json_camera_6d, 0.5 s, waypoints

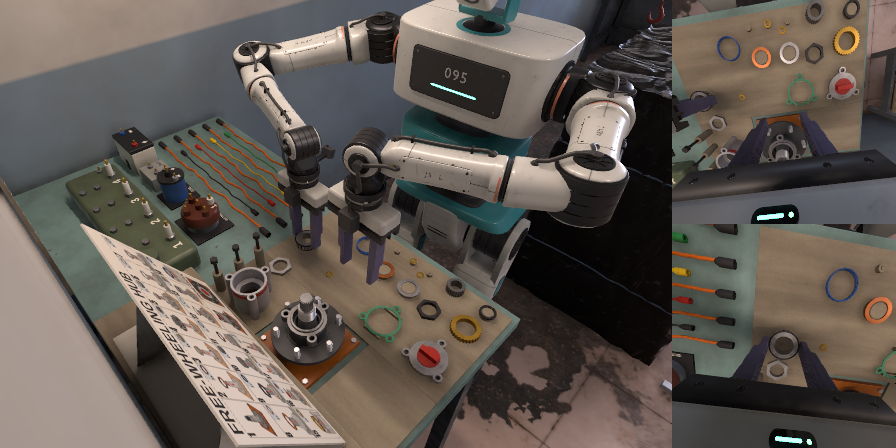R -70 28 1056, -1 73 68, 69 50 -52, 56. L 44 81 848, -1 74 68, 69 50 -53, 60. Base. Camera 1602, 1 -73 -68
{"right": {"position": [-0.070, 0.028, 1.056], "rotation": [0.723, -0.465, 0.512, 0.691, 0.499, -0.523], "gripper": 0.056}, "left": {"position": [0.044, 0.081, 0.848], "rotation": [0.724, -0.460, 0.513, 0.689, 0.496, -0.528], "gripper": 0.060}, "base": [0.000, 0.000, 0.000]}

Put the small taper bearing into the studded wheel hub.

{"right": {"position": [-0.062, 0.048, 0.881], "rotation": [0.723, -0.467, 0.510, 0.691, 0.500, -0.522], "gripper": 0.046}, "left": {"position": [0.160, 0.112, 0.966], "rotation": [0.724, -0.469, 0.505, 0.689, 0.495, -0.529], "gripper": 0.060}, "base": [0.000, 0.000, 0.000]}
